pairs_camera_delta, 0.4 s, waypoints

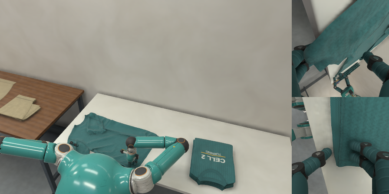R -92 466 1547, -2 80 60, 37 -55 75, 30, tips 0 -24 145, 12 23 147, -12 23 146. L -505 393 1634, 73 32 61, 21 -95 25, 80, tips 0 49 145, 12 -48 147, -12 -48 146. Base. Camera 1319, 2 -80 -60

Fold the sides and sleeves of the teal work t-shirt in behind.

R: position x=+0 y=+2 z=+1 rotation rx=+0.1 ry=+0.0 rz=+0.0 grip=+1 thumb thumb_x=+0 thumb_y=+0 thumb_z=+0 index index_x=+0 index_y=+0 index_z=-1 middle middle_x=+0 middle_y=+0 middle_z=+0 | L: position x=+0 y=-21 z=-15 rotation rx=+0.1 ry=+0.0 rz=-0.1 grip=+1 thumb thumb_x=+0 thumb_y=+0 thumb_z=+1 index index_x=+0 index_y=+0 index_z=+0 middle middle_x=+0 middle_y=+0 middle_z=+0
